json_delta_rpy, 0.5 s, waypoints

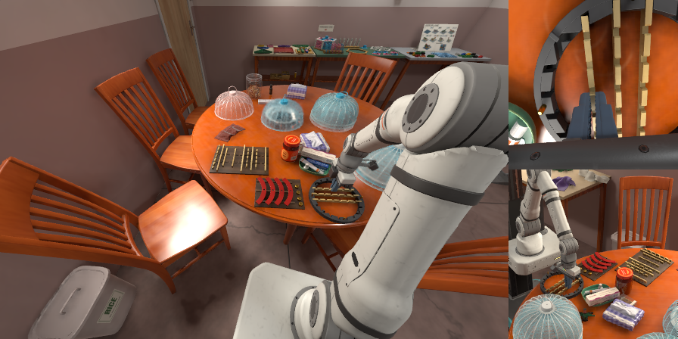R 504 -38 25, -1 0 -100, -98 -21 1, 5. Camera 1 171 597, 66 18 -73, 26 -96 0

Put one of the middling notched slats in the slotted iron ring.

{"arm": {"position": {"x": -0.3, "y": 0.1, "z": -0.2}, "rotation": {"roll": 0.1, "pitch": -0.4, "yaw": 0.0}, "grip": 0.18}}
